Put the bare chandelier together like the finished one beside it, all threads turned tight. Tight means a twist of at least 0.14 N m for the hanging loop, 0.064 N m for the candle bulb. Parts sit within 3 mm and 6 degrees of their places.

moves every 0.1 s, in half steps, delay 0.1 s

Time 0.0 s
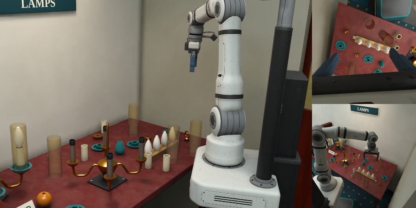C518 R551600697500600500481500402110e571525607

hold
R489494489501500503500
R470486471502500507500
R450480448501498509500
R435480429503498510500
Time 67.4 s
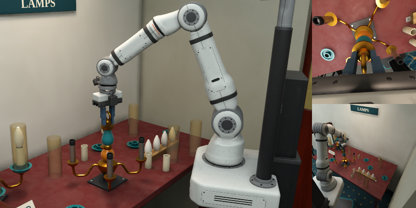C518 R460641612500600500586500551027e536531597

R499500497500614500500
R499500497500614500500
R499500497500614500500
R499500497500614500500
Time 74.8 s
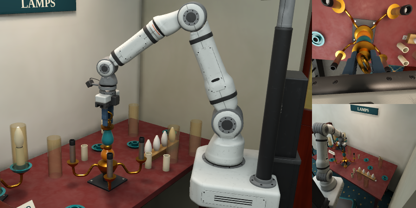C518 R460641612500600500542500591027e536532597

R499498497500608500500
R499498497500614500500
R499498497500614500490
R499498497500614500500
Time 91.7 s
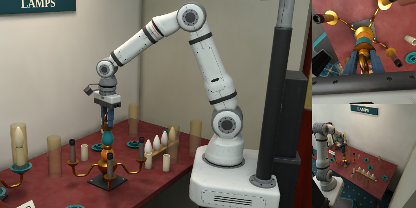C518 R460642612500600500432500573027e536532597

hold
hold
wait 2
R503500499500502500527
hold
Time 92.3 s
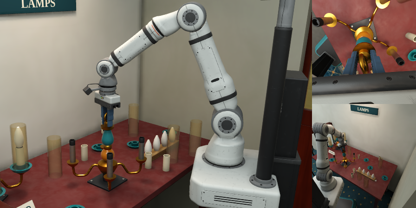C518 R460642612499600500433500574027e536532597

hold
hold
hold
hold
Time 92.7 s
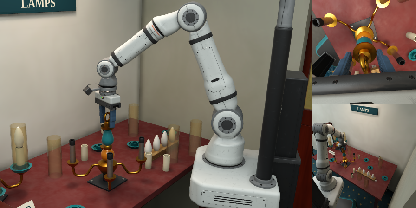C518 R460642612500600500434500575054e536532597

R502486501
R500462500
R499438497
R498424493500498500500
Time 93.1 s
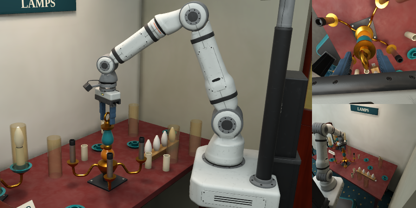C518 R460635611499600500434500575054e540530596

R493438480
R483470461500496500500
R476508441501496498506
R472540424501496498500
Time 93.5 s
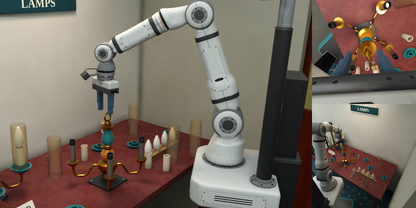C518 R457627605499600500432499573054e542529595

R469560419500496500500
R469568421498494499500
R472572424
R473576427499496502500
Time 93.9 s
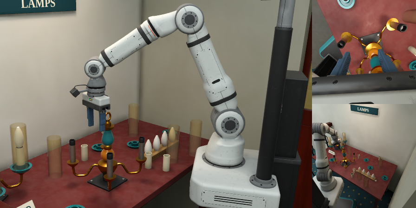C518 R451640589501600500430500571060e532533590

R474578430499496502500
R473580431499496502500
R472582433500496500500
R474584434500496500500
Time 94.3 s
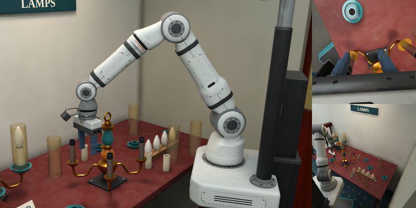C518 R446657573500600500428500569060e520540584

R477586437
R477586439499496502500
R477588444
R480590447497496501500
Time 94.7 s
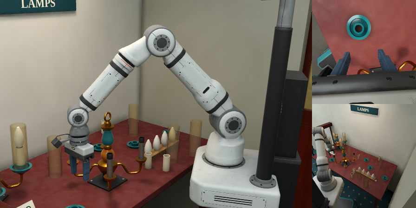C518 R440675560500600501426500567060e507551575

R485582457
R489568472500498500500
R495544485500498500500
R498518495
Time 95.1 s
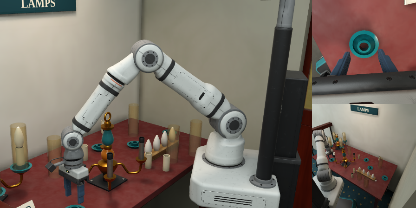C518 R437693552501600500424500565060e497564568

R500502500
hold
hold
R502520501
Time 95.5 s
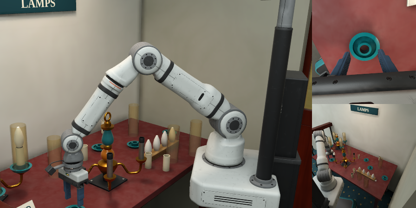C518 R437693551500600500424500565060e496565568

R504538501
R502544501
R500534500
R500518500
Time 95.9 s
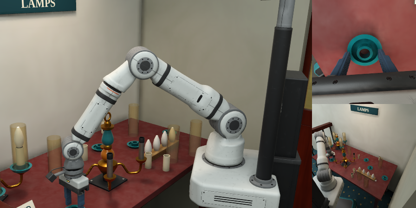C518 R438701552500600500424500565060e493570567

R500506500
hold
R500500500500500500472
hold
hold
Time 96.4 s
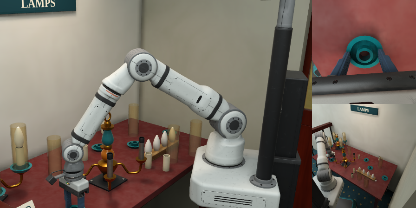C518 R438702552500600500424500565060e493570567

hold
hold
hold
hold
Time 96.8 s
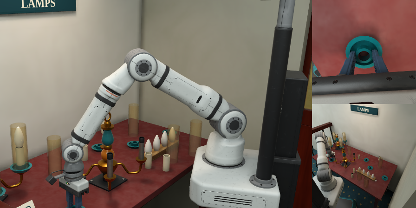C518 R438702552500600500424500565035e493570567

hold
R502498501500500500496
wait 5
R500474500
R501446503
R505416509
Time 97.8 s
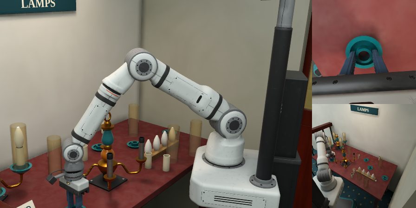C518 R438698552500600500424500565035e495567568

R509400516
R512394524
R517398533
R521400540
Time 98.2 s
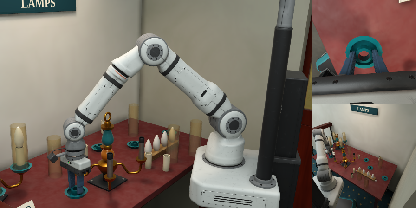C518 R440678556500600500424500565035e506553573

R525404546
R528408554
R532414560
R536422566
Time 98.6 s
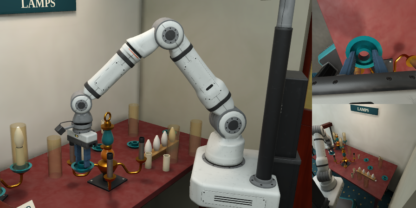C518 R444660565500600500424500565035e516543579

R537430570
R536448572
R536470568
R526498549
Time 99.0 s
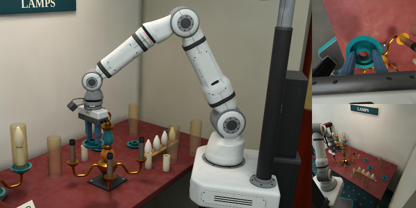C518 R452645580500600500424500565035e529535586

R513520527
R505520510
hold
hold
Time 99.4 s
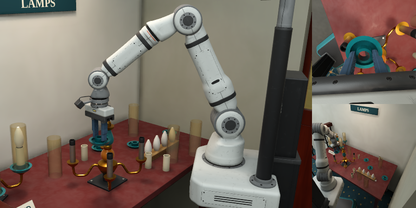C518 R455647587500600500424500565035e531534589

hold
R517500485
R533502470
R543506461
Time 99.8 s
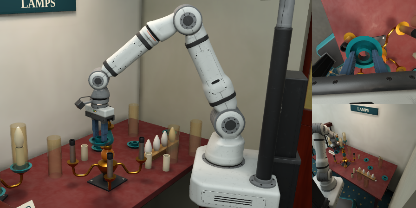C518 R458647585500600500424500565035e533533588

R543512461
R533520470
R520524482498500499500
R509526493
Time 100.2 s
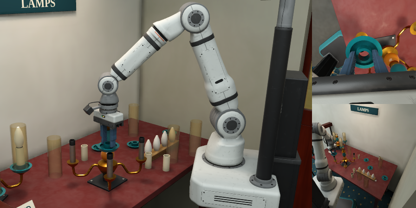C518 R465650578500600500424500565035e536531586

R503524499
R502514501
hold
hold
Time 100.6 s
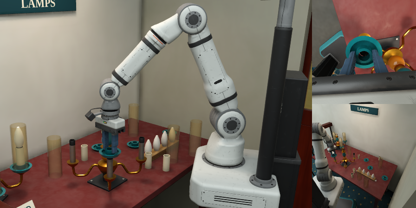C518 R466655577500600500424501565035e534532585

hold
R501522498
R500546500
R500560500
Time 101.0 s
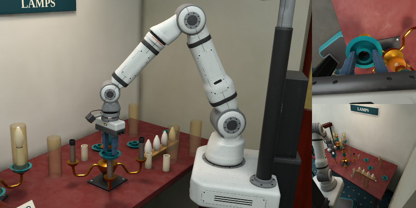C518 R466659577500600500424501565035e531534585

R500564500
R500562500
R500558500
R500546500
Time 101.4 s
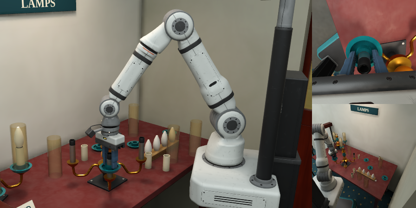C518 R466673577501600499424501565035e521539584

R500534500
R502518501
hold
hold
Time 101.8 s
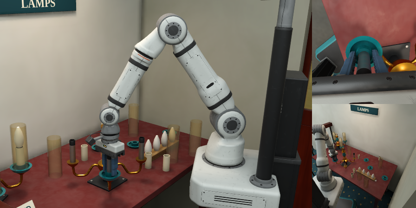C518 R466677577500600499424501565035e518541584

R500500500
hold
hold
hold
R500500500500500500515
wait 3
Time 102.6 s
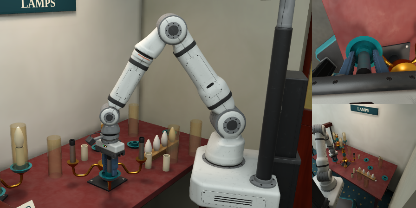C518 R466677577501600499424501565042e518542584

hold
hold
R500490500
R500466500
R502436501
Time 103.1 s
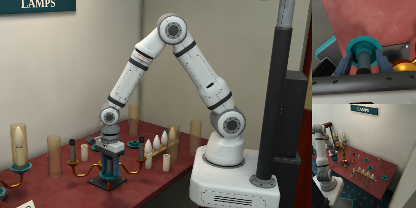C518 R466676577501600499424501565050e520540584

R502410501
R500394504
R496388511
R494390521
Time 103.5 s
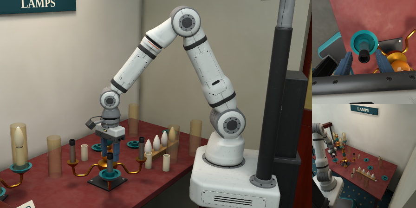C518 R466656578500600499424501565050e535532586

R494394532
R491402546500500500510
R487410561
R483424575
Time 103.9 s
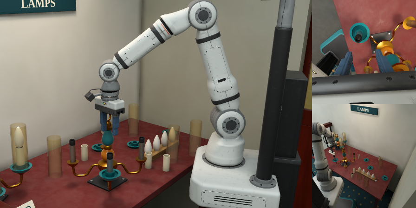C518 R465636585500600499424500565050e544529588

R480440589
R478458599
R478476605
R477494607
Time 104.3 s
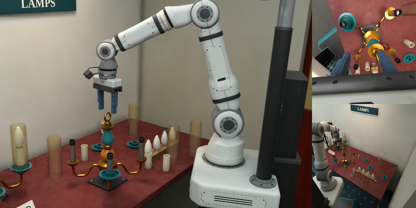C518 R461623603500600499424501565060e546528593

R477508609
R477520609
R475530606
R477536603
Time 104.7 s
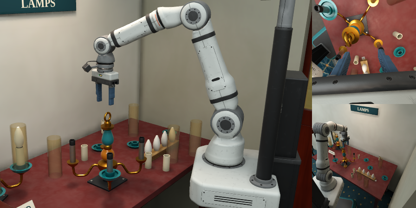C518 R456623626500600499424501565060e538531601

R478544599
R479550597
R480556595
R481562591502500501500
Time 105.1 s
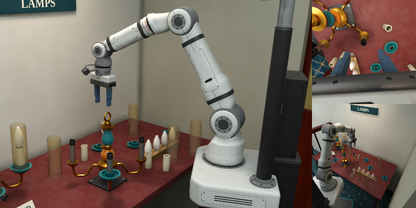C518 R450634650500600499424501565060e525540615

R483566588
R482570585
R481574581
R483580577
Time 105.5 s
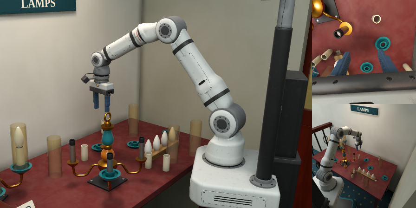C518 R446648669500600499424501565060e516552627

R485584571
R487588566
R487592560
R488598551
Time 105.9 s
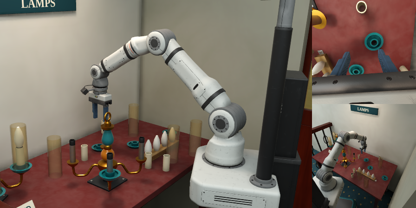C518 R442667684501600499424501565060e508567638

R490602541
R495596530
R498578516
R500554506
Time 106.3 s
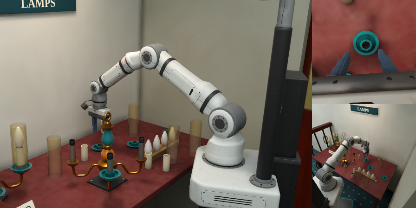C518 R441688692501600499424501565060e503581645

R499526502
hold
hold
hold
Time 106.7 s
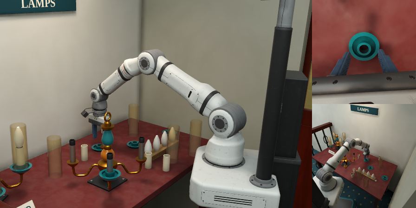C518 R440693693500600500424500565060e502583646

hold
R501520498
R501540498
R501544498
R500534500
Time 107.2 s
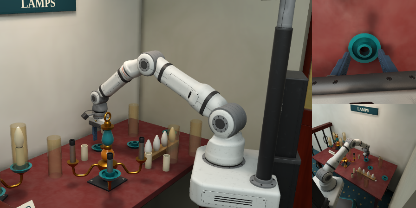C518 R441697693500600500424500565060e501586647

R502518501
hold
hold
R501498498500500500472
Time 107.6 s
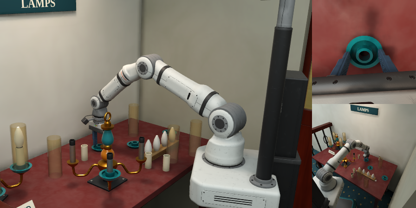C518 R441702693500600500424500565060e500589647

hold
R500500500
hold
hold
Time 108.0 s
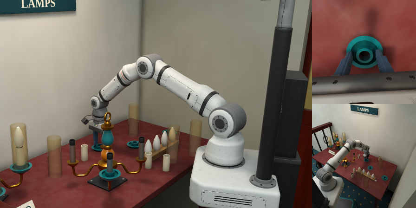C518 R441702693500600500424500565040e500588647

hold
hold
hold
R501474496500500500496
R504446491
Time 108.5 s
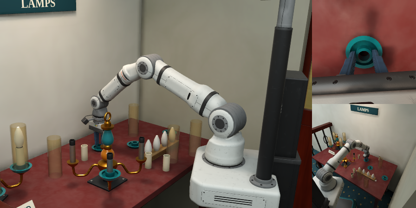C518 R441702693500600500424500565035e500588647

R509420478
R514408465
R518402453
R523404447
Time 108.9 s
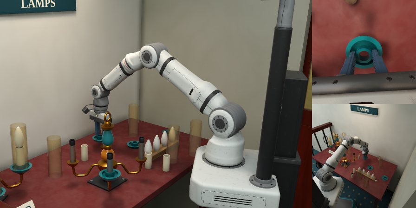C518 R443685687500600500424500565035e504576643

R525408443
R524412439
R525414437
R527416436
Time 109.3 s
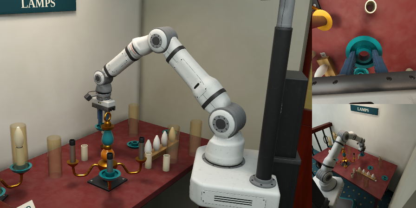C518 R448665674500600500424500565035e512558633

R527418436
R527426436
R521450446
R515474461
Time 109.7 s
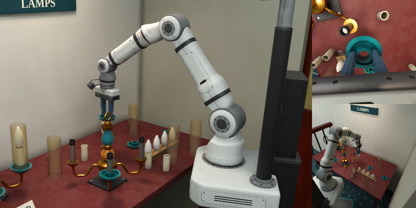C518 R454649661500600500424500565035e522544621

R508490480
hold
hold
hold
R497500481
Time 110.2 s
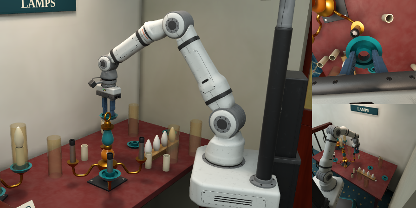C518 R456647657500600500424500565035e525541618

R493502463
R491510451
R492516454
R495522470
